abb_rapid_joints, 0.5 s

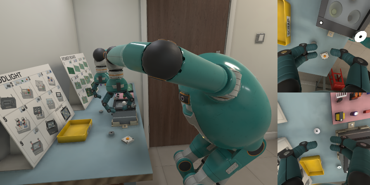R joints 129 50 -79 81 -78 94 67, 578 -80 88, 1 0 -100, -99 12 -1, 30, tips 0 -24 129, 12 23 131, -12 22 130. L joints 135 67 -85 108 -71 88 -95, 487 129 95, 0 0 -100, -97 -26 0, 30, tips 0 24 130, 12 -23 131, -12 -23 131. Torso joints 317. Base. Camera 437 776 365, -6 -96 -28, -100 7 -3
T_ROB_R: MoveAbsJ [129.3,50.2,-78.8,81.1,-77.6,93.8,66.9], vmax, fine, tool0;
T_ROB_R: g_MoveTo 29.8;
T_ROB_R: Set_thumb [0.0,-24.2,129.1];
T_ROB_R: Set_index [11.5,22.8,130.7];
T_ROB_R: Set_middle [-11.5,22.5,130.4];
T_ROB_L: MoveAbsJ [135.0,66.6,-85.0,107.7,-70.8,88.1,-95.2], vmax, fine, tool0;
T_ROB_L: g_MoveTo 30.2;
T_ROB_L: Set_thumb [0.0,24.3,129.8];
T_ROB_L: Set_index [11.5,-22.8,130.5];
T_ROB_L: Set_middle [-11.5,-23.1,130.7];
Set_torso [316.8];
Set_base [0.0,0.0,0.0];

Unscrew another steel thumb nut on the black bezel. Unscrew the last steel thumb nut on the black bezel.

T_ROB_R: MoveAbsJ [135.0,52.9,-81.5,91.2,-72.2,92.4,134.6], vmax, fine, tool0;
T_ROB_R: g_MoveTo 30.1;
T_ROB_R: Set_thumb [0.0,-24.4,129.1];
T_ROB_R: Set_index [11.5,23.4,130.6];
T_ROB_R: Set_middle [-11.5,22.8,130.5];
T_ROB_L: MoveAbsJ [134.8,62.1,-77.6,113.8,-69.0,91.3,-141.2], vmax, fine, tool0;
T_ROB_L: g_MoveTo 30.3;
T_ROB_L: Set_index [11.5,-23.4,130.4];
T_ROB_L: Set_middle [-11.5,-23.2,130.6];
Set_base [-0.1,0.1,0.0];
